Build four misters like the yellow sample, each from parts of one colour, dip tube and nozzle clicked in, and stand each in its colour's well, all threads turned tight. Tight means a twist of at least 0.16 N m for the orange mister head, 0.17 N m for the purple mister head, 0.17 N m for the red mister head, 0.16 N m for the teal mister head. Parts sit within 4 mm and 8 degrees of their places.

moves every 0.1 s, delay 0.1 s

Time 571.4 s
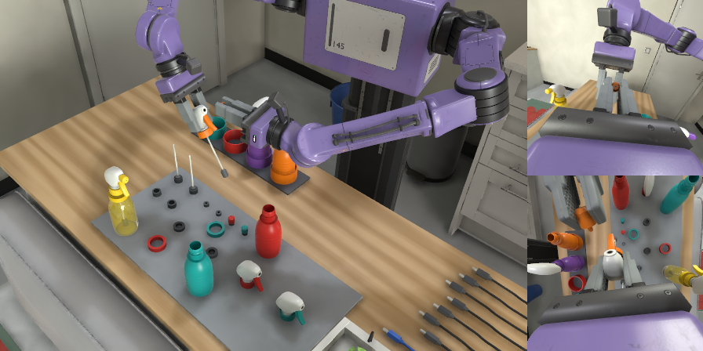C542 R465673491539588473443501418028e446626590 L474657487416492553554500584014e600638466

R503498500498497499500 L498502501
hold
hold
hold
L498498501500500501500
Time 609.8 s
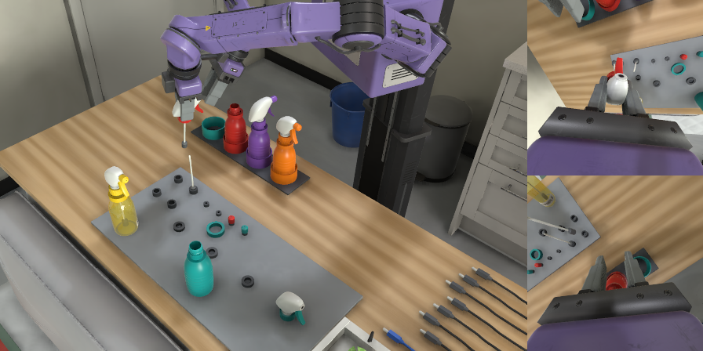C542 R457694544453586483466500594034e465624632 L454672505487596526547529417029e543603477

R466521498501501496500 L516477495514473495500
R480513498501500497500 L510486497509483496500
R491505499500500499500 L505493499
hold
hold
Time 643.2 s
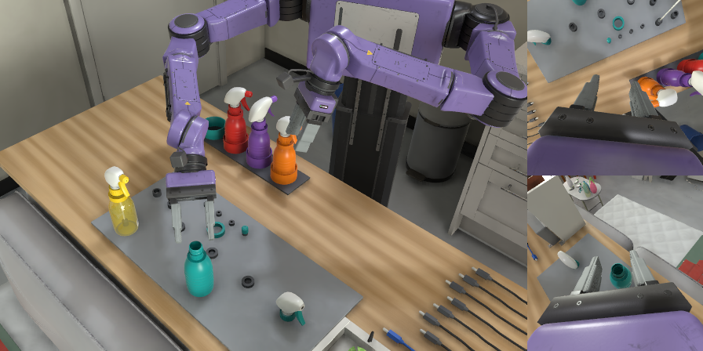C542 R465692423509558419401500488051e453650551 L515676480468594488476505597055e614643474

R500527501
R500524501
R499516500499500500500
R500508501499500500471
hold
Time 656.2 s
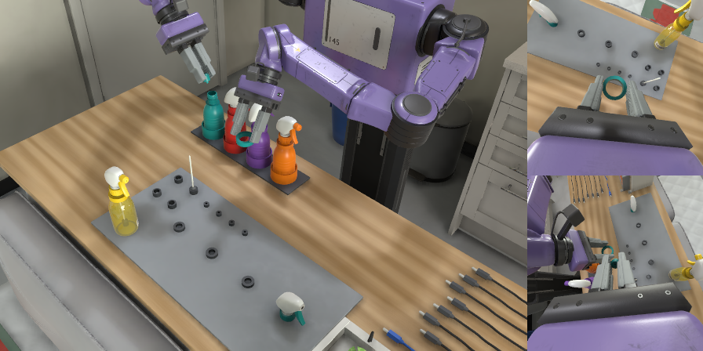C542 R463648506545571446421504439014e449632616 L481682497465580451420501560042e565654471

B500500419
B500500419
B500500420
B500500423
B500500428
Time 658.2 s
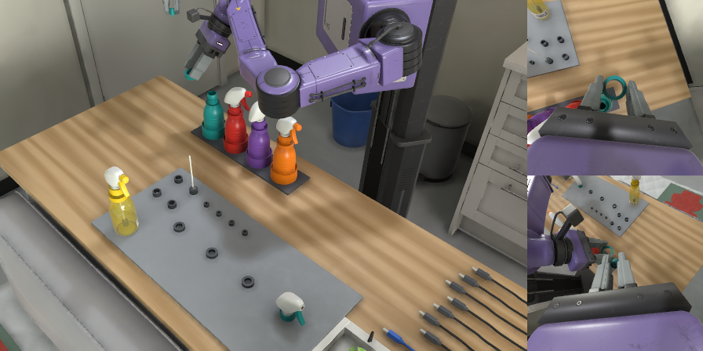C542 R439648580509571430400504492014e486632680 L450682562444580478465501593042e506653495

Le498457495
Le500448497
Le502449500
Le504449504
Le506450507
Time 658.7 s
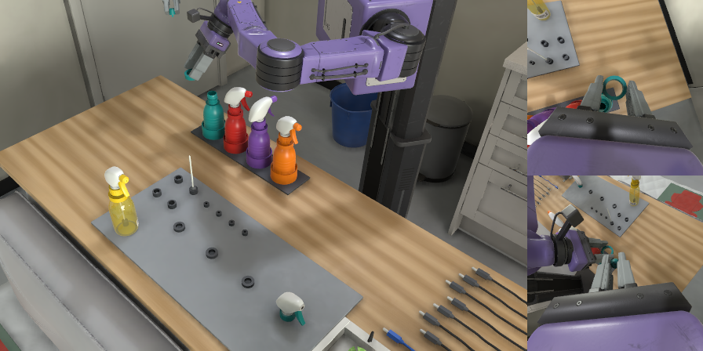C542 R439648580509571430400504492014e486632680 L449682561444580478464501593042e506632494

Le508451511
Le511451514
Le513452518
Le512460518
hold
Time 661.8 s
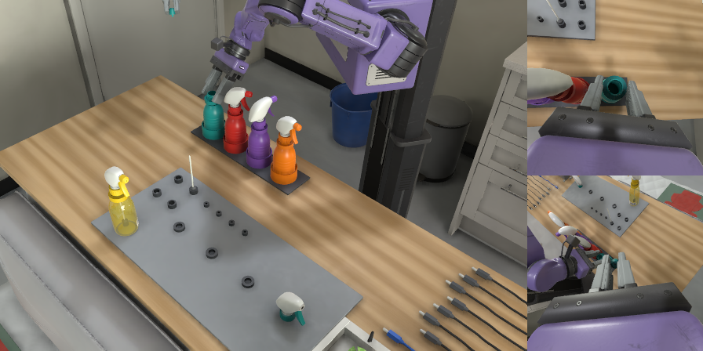C542 R439648580509571430400504492014e486632680 L462702560451579463440500580042e508610515

L500500500
hold
hold
L500499500
L500489500
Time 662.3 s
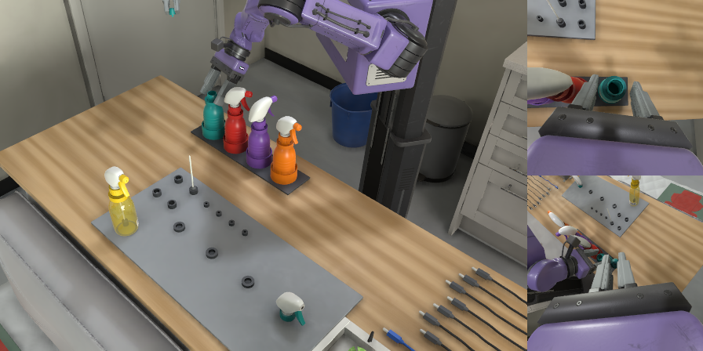C542 R439648580509571430400504492014e486632680 L462702560451579463440500580058e508610515

L500477500501500500500e506489491
L501460500503497500500e512481486
L501447500506493500500e517475483
L502436497509489501500e523470480
L503431493511486501500e526470477
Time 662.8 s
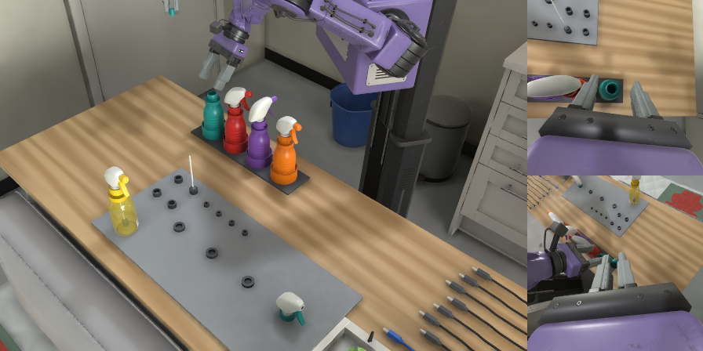C542 R439648579509571430400504492014e486632680 L462683560453581465434494575058e514601509

L507436484512485500500e529473471
L510445473511486500500e531478465
L513461460510486500500e532486458
L516477450510486500500e533494451
L519496440510485499500e534504445
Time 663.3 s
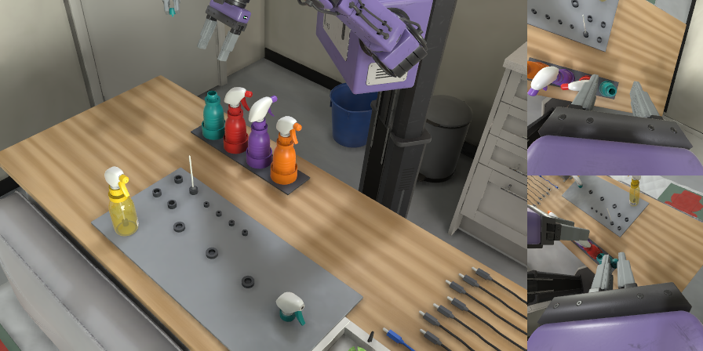C542 R439648580509571430400504492014e486632680 L467661547460587470420482557058e528592492

L520509435511484499489e536513442
L521519432511483499500e538521442
L522523431510482499500e540528444
L523525431510482498500
L523525431510482498500
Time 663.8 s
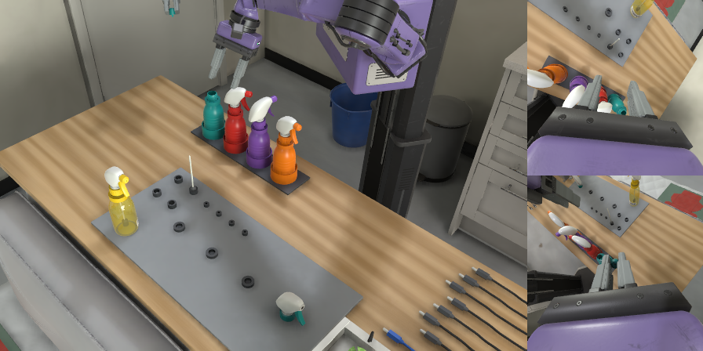C542 R439648579509571430400504492014e486632680 L476668517467592477408475530047e546602466

L522525431509482498500
L523525432509482497500e550550464
L523525432508482497500
L523525431508481497500
L522525431508481497500
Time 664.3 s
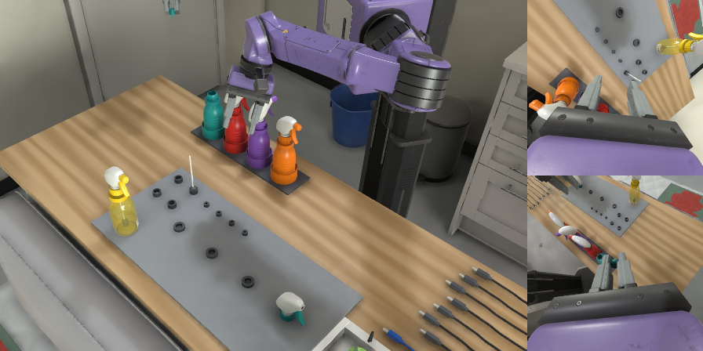C542 R439648579509571430400504492014e486632680 L486678486476596483403476500047e570625450

L522525431508481497500
L523525432507481496500
L523525432507481496500
L523525431506481495500
L523525431506481495500
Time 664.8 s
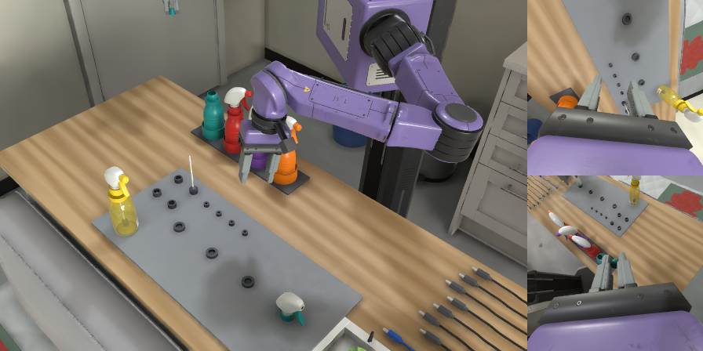C542 R439648579509571430400504492014e486632680 L496689455484598490407482469047e586648449

L523525431505481495500
L523525431505481495500
L523526431505481495500
L522526432505481494500
L521527438504482494500
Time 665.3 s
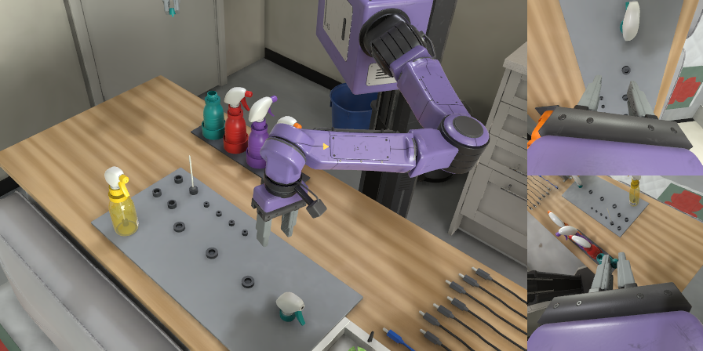C542 R439648579508571430400504492014e486632680 L505700425494600497419493442047e589652450

L518526446502484495500
L513523462501488496500
L509519476500491497500
L505513487500495498500
L503507493500497499500
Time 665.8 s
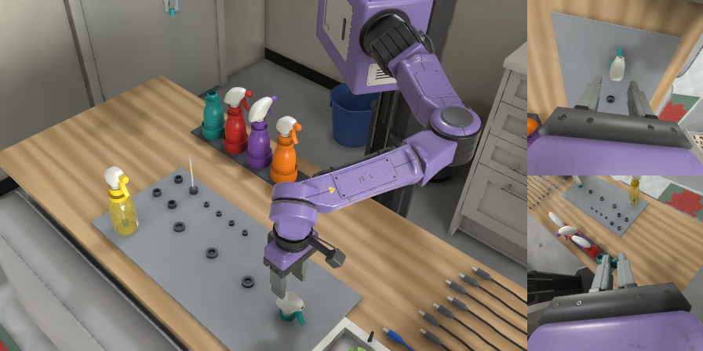C542 R439648579509571430400504492014e486632680 L511709408500600500430500428047e584646449

L501502497
hold
hold
hold
L499516500
L499531500499501500500
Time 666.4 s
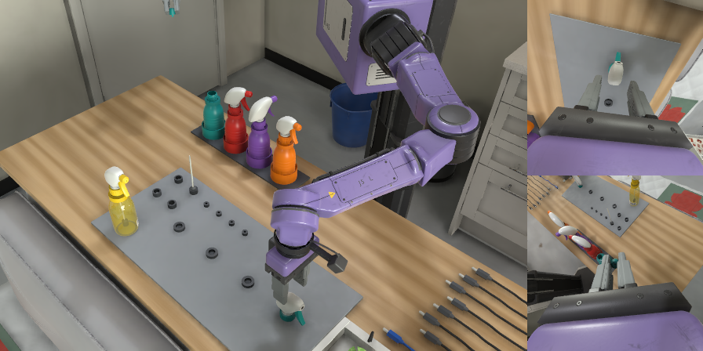C542 R439648579509571430400504492014e486632680 L511710408500600500431500427047e583645448

L499541500
L499539500
L500527500500501500500
L500514500500501501460
L500504500500500501460
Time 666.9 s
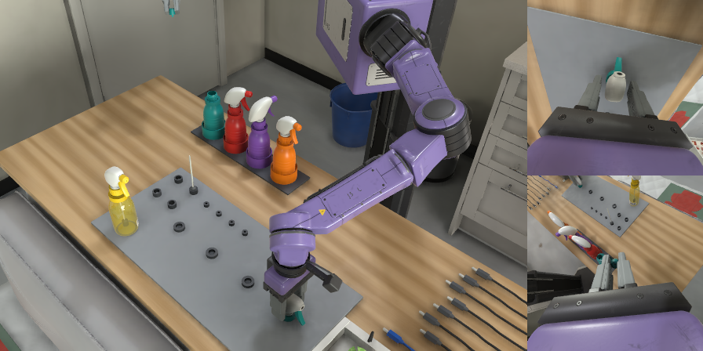C542 R439648579509571430400504492014e486632680 L511726408500600500430500429047e578641448

L500500500500500500461
L500500500500500500500
L500498500
L499489500
L499479501
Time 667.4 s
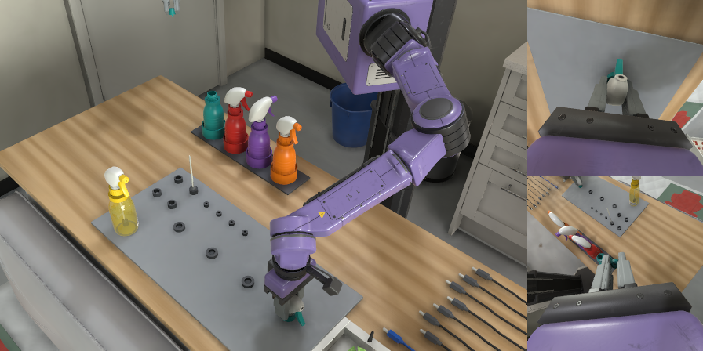C542 R439648579509571430400504492014e486632680 L511726408500600500430500429029e579642448

L497477505
L493480511500499500500
L483480525
L472478540500498499500
L463476553
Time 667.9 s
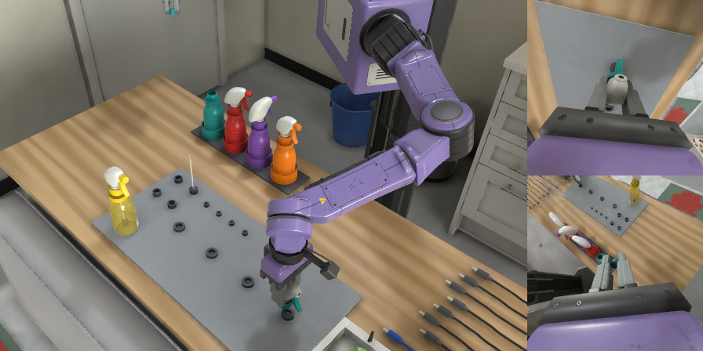C542 R439648579509571430400504492014e486632680 L507716413500600499431499428029e581642448

L458476559501498500500
L457477562501498500500
L457478563501498500500
L457479563501498500500
L456479563501498501500
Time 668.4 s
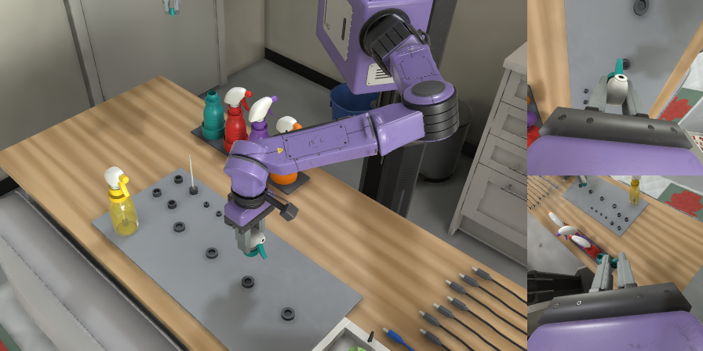C542 R439648579508571430400504492014e486632680 L488706440501600499433500426029e566627450

L455479563501498501500e455470516
L455479563501497501500e453473520
L456479563e451475525
L456480563501498500500e451478529
L455481564500498500500e451483533
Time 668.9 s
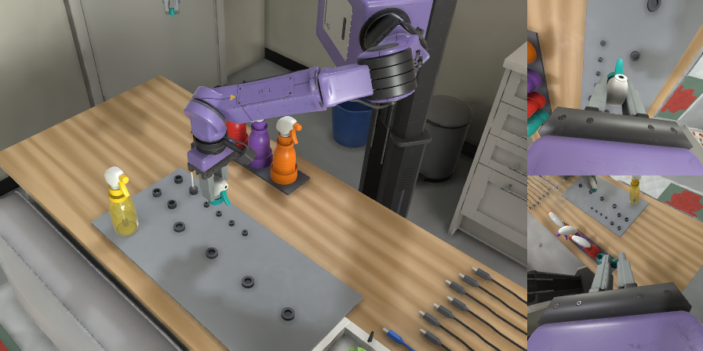C542 R439648579509571430400504492014e486632680 L468696468500600500436500423029e545614459

L456483563500498501500
L461489555500498501500
L469496544501498501500
L480501529
L489504515
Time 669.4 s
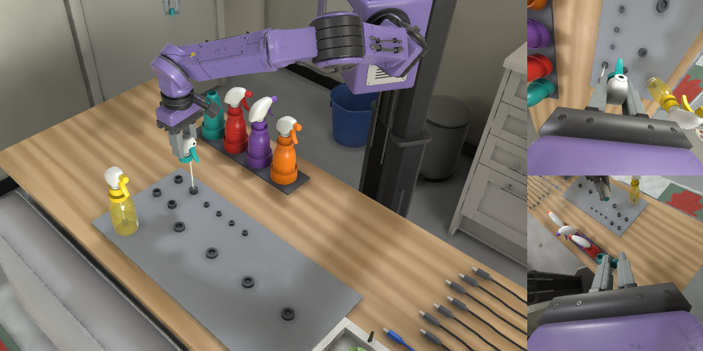C542 R439648580509571430400504492014e486632680 L451691493501600499438500421029e527611474

L495503505
hold
hold
L500500501
hold
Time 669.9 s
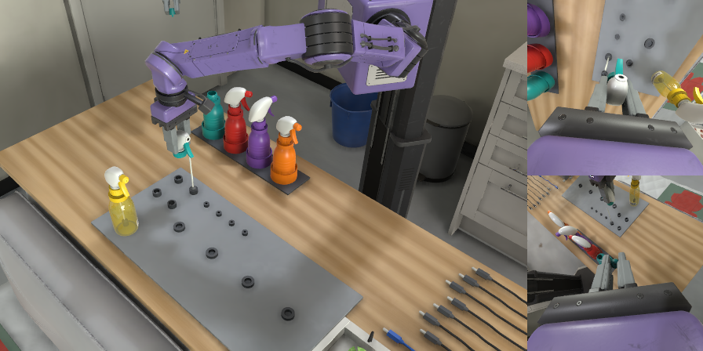C542 R439648579509571430400504492014e486632680 L449692495500600500438500421029e526611475

L500500500
hold
hold
L506502503
L512504507
L515506508
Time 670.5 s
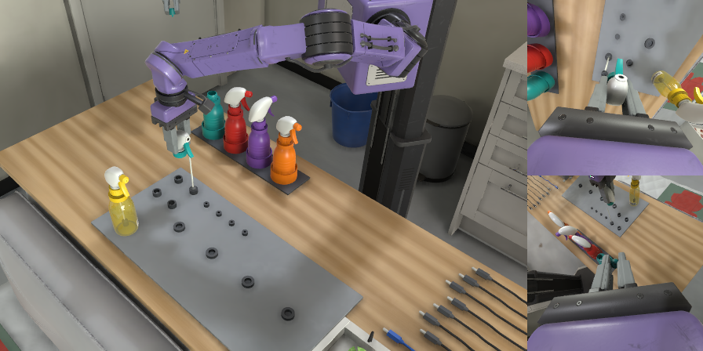C542 R439648579509571430400504492014e486632680 L450693496500600500438500421029e527610474

L513506507
L508506504
L504505502
L501507500
L500509500
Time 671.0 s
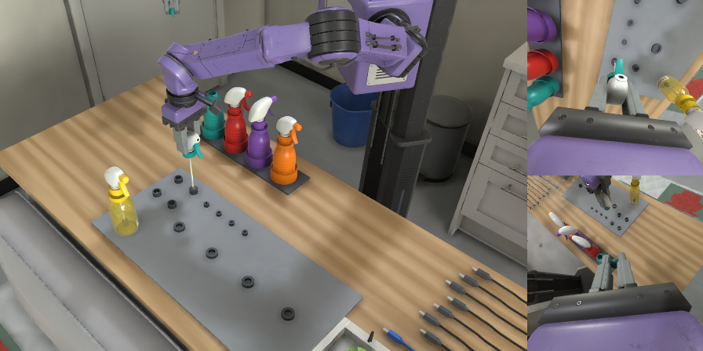C542 R439648579509571430400504492014e486632680 L454695498500600500438500421029e528610473

L500512500e496508498
L500515500
L500517500
L501520499
L501521499500500499500
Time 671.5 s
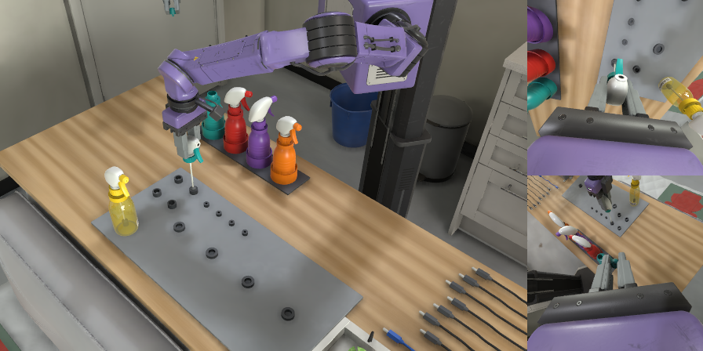C542 R440648580508571430400503492014e486631680 L454698499499600499438499421029e527612473

R496502497 L500519498
R496503490499501500500 L500510498
R498504483497503500500 L500500498502499498500
R503504473495505501500 L500487499503496498500
R507503467492507501500 L500474502504491498500
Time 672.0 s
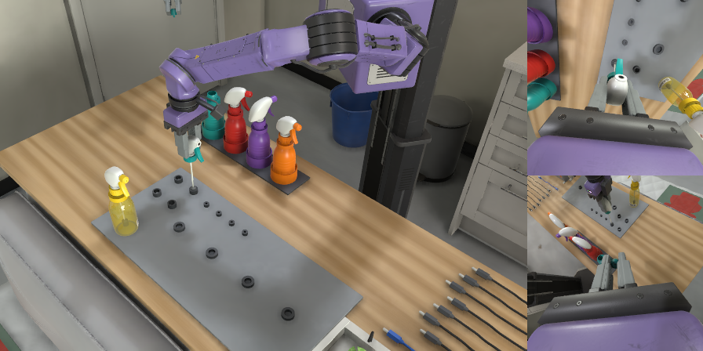C542 R439649577507569428400503494014e486633680 L454698498499600499439499421029e528611473

R512503462490509502500 L499469511508480497500e504491502
R514504460489510502500 L499473519511469495500e500494504
R513505458489510502500 L497480526515459492500e496496507
R510507456489509502500 L494482529516453488500e494495510
R509508456489509502500 L492483532517451485500e491496512
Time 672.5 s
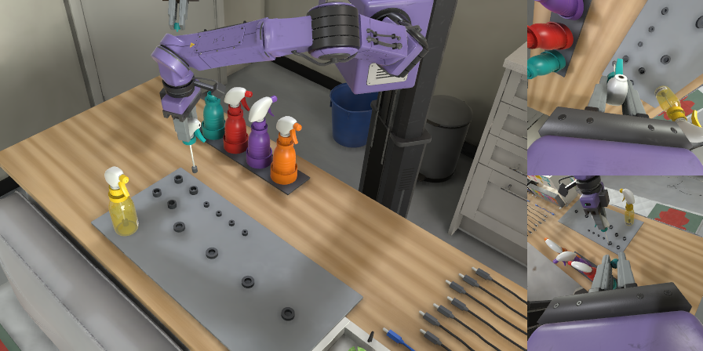C542 R444651559494558419400500508014e483636676 L453687505504599516478516404029e527607476

R509509458489509502500 L493483534516451482500e490498512
R509508464489508502500 L494484535515452479500e489500512
R507509471491506502500 L494484535515453476500e489502512
R503508480493504501500 L494484535514454473500e488503512
R501507487496503501500 L493484534514456471500
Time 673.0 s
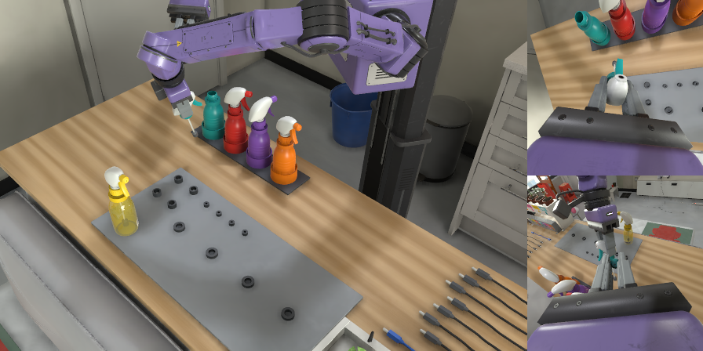C542 R448654542483544412402500519014e480639670 L450679521511589545557532424029e523607482

R499504493 L494485532512461470500
R500502497499501500500 L494486528511466472500
L496488522508474477500
L497491516506481482500
L498495510504489489500
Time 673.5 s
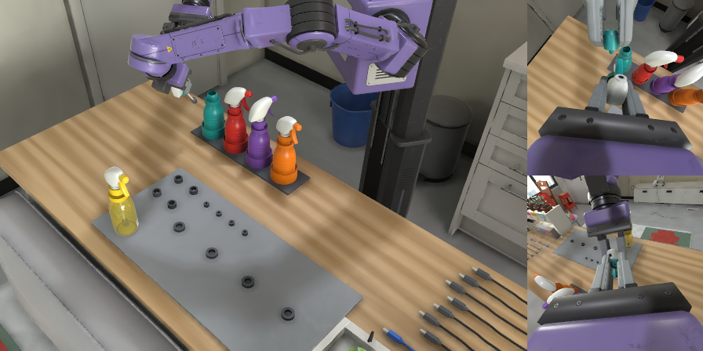C542 R448656539481542411402500521014e479640669 L447673533515575565595508469029e519609485

L499497505502494494500
L500499502
L501500501500499499500
L501500500
hold
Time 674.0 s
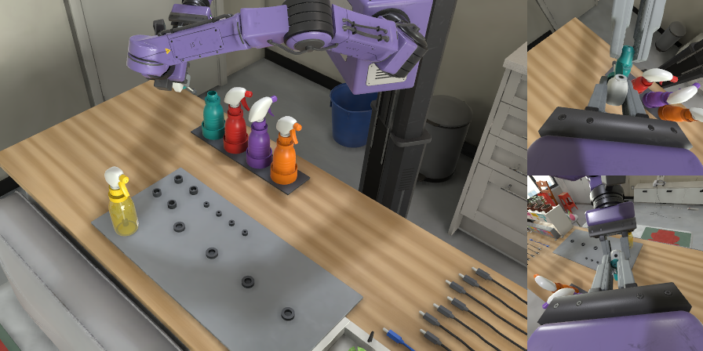C542 R448656539481542411402500521014e479640669 L447672536515571569598499479029e518609486

hold
R499499496499500501500
R498497493497501502500 L500500500
R497496492497501502500
R497497493497501502500
R498499495
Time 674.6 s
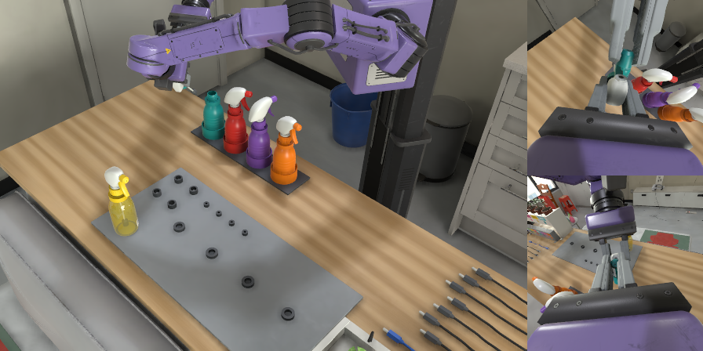C542 R447655537479539410402499522014e479640667 L447672536515571569598499479029e518609486

R499501496
R500503496
R499505495
R499507495 L501497502
R498508494 L501495505
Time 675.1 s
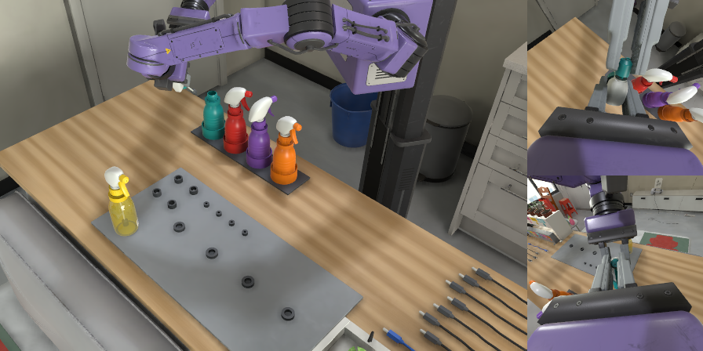C542 R447656535479537410403499522014e478641666 L447672535515571569598499479029e518609486

R498510493 L502492508
R498511492 L502490509
R498511493501500500500 L502490509
L501492509
R498508496 L500495506
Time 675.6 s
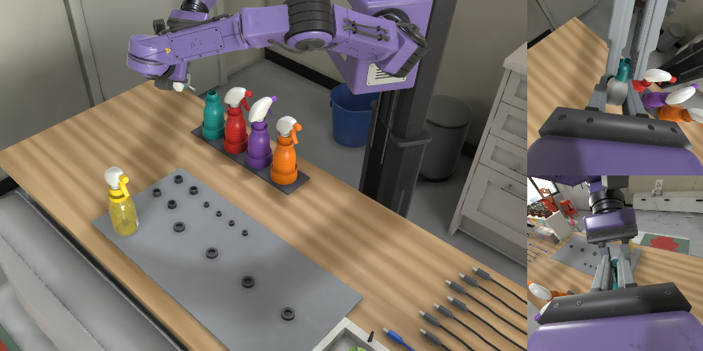C542 R447656534479537409402498522014e478641665 L447672536516571569598498480029e518609486

R499505499 L500498503
R499502501 L500500501
R500499502 L500501500
R500498502
hold
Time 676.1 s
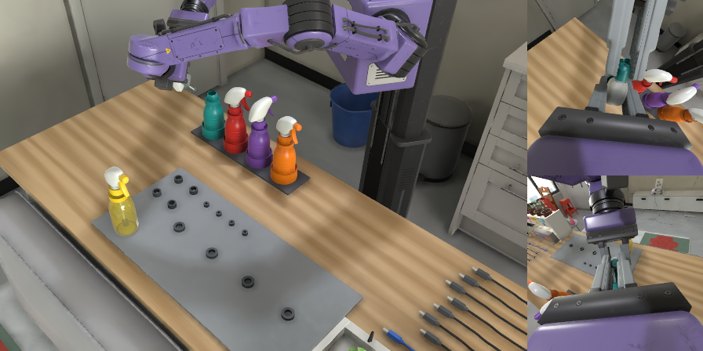C542 R447657535479538410402498522014e478641666 L447672536516571569598499479029e518609486

hold
R500499501500500500526
hold
hold
R500499501
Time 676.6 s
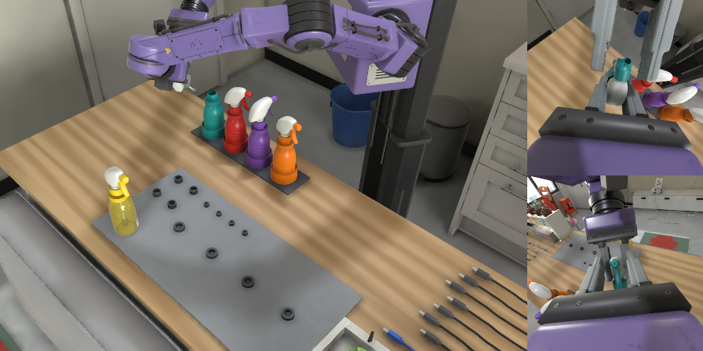C542 R446656535479538410402498522040e478641666 L447672536515571569598499479029e518609486

hold
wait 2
R502492507
R503486514
R503486519
R503493521499499500500
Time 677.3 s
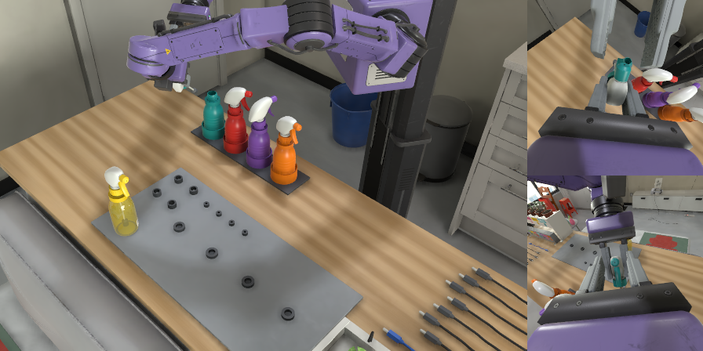C542 R447653539479538410402498522040e480639669 L447672536515571569598499479029e518609486

R502505529499497500500 L502497504497501501500
R502517540499496500500 L504493507494502503500
R503530549498494500500 L508488514489503505500
R505539552497493499536 L512484520486503506500
R509549547497492499500 L514480524483504507500
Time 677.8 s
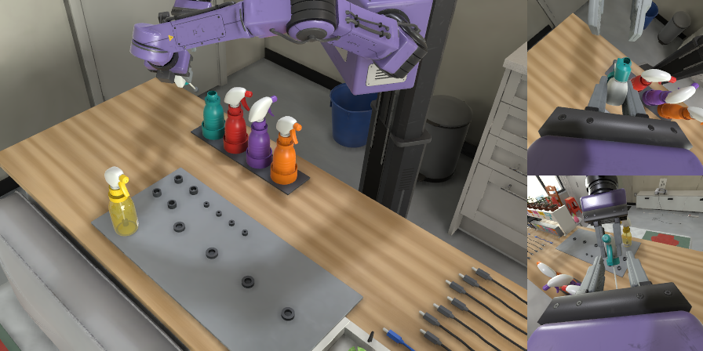C542 R448661557485536408401499516048e489647685 L449669540514579560597501476029e521602490

R512556538497491500500 L515478524481505507500
R516562527497490500500 L515478523480505507500
R518566518496489500500 L515478523480505507500e517470534
R520568511496489500500 L516479524480506506500
R520568507496489500500 L516481525481506506500
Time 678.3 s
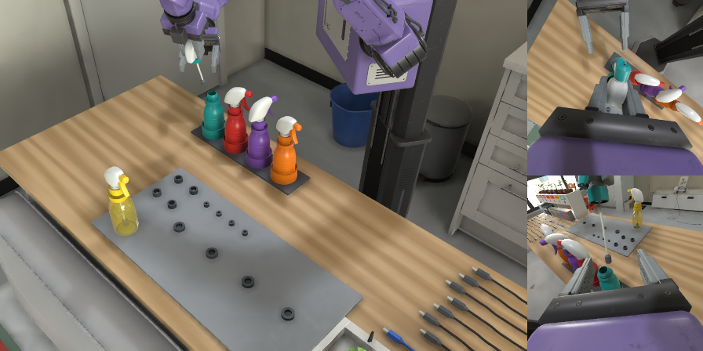C542 R455689569500531405400500500076e499662692 L456659551507594532595504468029e529587505

R518563504496490500500 L516485525482506505500
R515556503497492500500 L514491523484505504500
R511540501498494500500 L511498518487504503500
R507525499 L508504512490503502500
R503512498 L505509507492502502500
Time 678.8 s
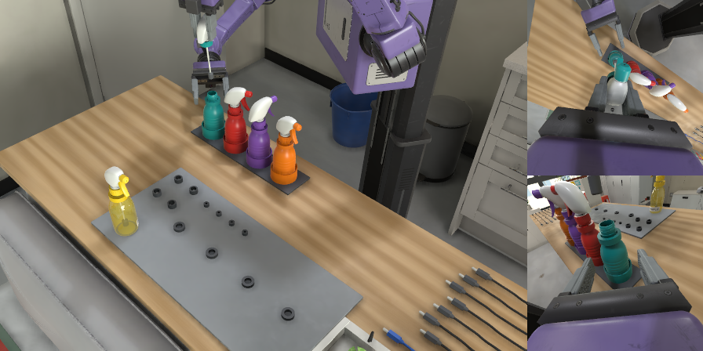C542 R462711571511526404401500489076e502674689 L462655561503600508592501460029e534581520

R501506498500499500500 L503511503494502502500
L502511501494502502500
R500501500 L501509500495501501500
L501507500496501501500
L500504500
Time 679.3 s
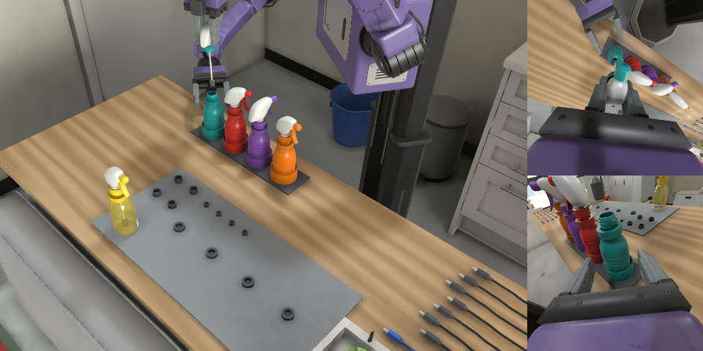C542 R462713570512526404401500488076e502675688 L463660561500600499591499458029e534581525

L500502500
hold
hold
R502501488 L500504499
R503502477 L501510498500500501500
R505504468 L501521497
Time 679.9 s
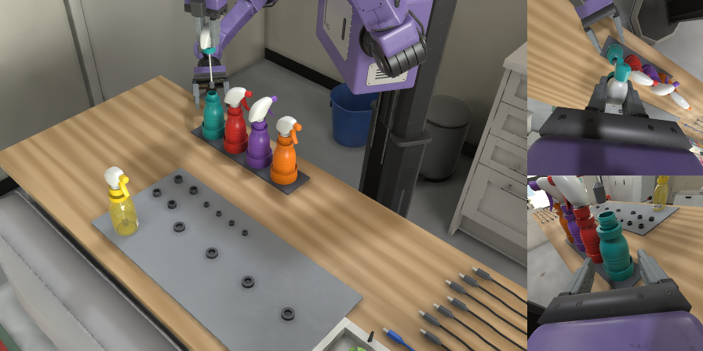C542 R462713568512526404401500487076e501677686 L463661561500600498591499458029e534581526

R504504468 L500532497
R503503477 L500544499e486510501
R501501487500501500497 L499552500
L500552500
R501500499500500500497 L500545500
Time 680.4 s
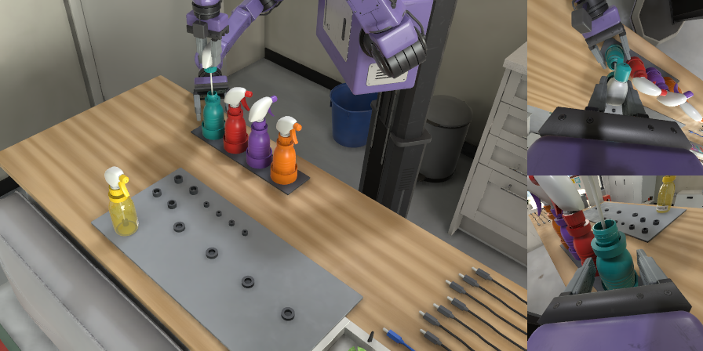C542 R463715557512526404401500488073e498679680 L463679560499600498591500458029e528585527

L501533500501500501500
R501500500500500501497 L501521500
L501512500
R500500500500500500497 L500505500
hold
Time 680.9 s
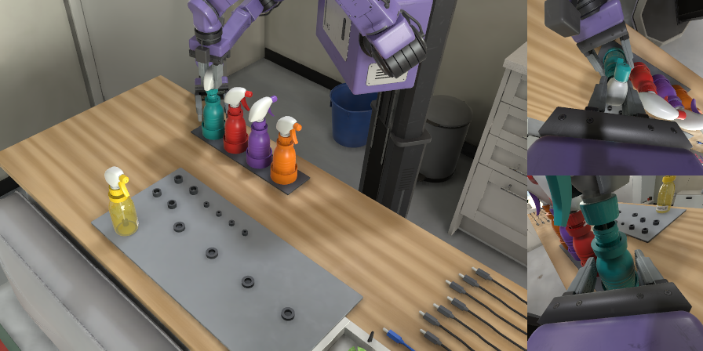C542 R464715557511526404401500488064e498679680 L463691561499600499591501458029e525589529

R500500500500500500497 L500500500
hold
R501500499500500500497
hold
R500499500500500500497
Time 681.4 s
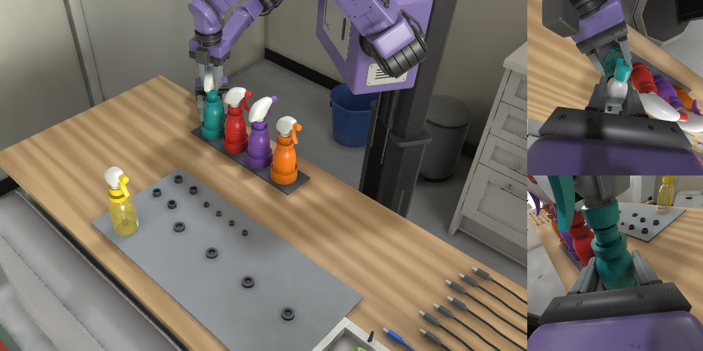C542 R464715557511526404401500488058e498679680 L463692561499600499591501458029e525589529

hold
R500500500500500500497
L501501500
R500500500500500500497 L501503500
L501506500
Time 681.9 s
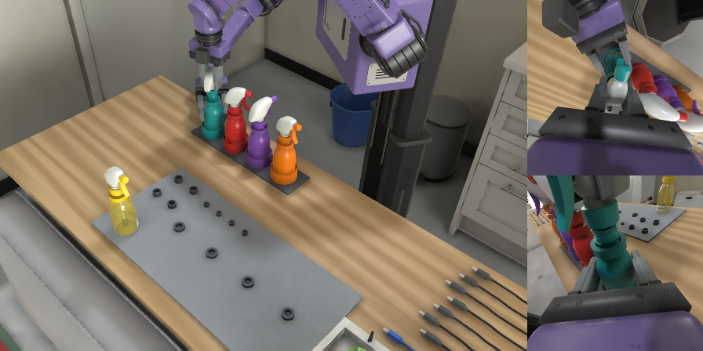C542 R464715557512526404401500488056e498679680 L463692561499600499591501458029e524589529

L500507500
L500508500
R501499500500500500497 L500509500499502500500
L500510500499512500500
L500510500499526499500
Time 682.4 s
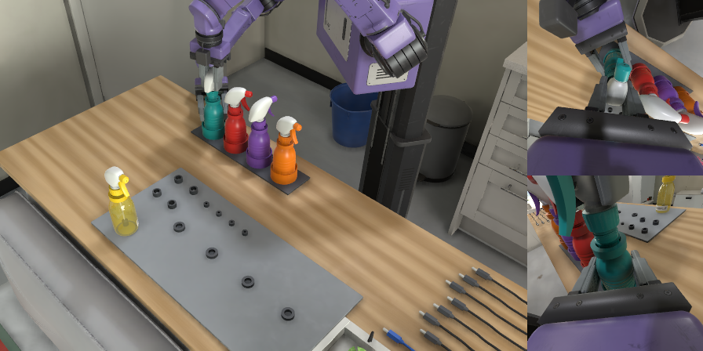C542 R463715557511526404401500488055e498679680 L463692561498600500589502454029e524589528

L500510499499542499500e488509480
L499505500499553500500e488510473
L500503500500559500500
L500503499501560500500
L500503499500561499500
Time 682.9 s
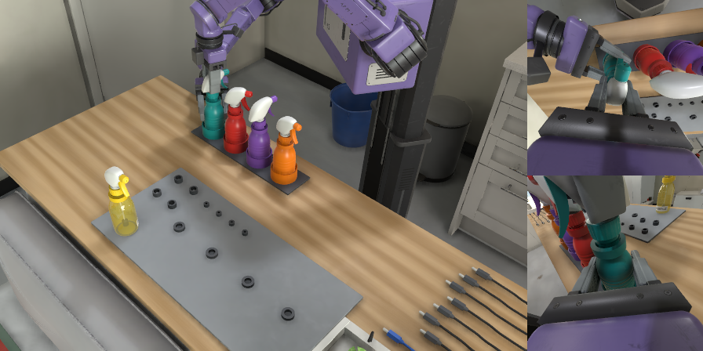C542 R464715557511526404401500488055e498679680 L463694561498600500530501405029e519593518

L500503500500561499500e488518471
L501503500500561499500
L501503499500561499500
R500500499 L501503499500561499500e489523475
L501503499499562499500
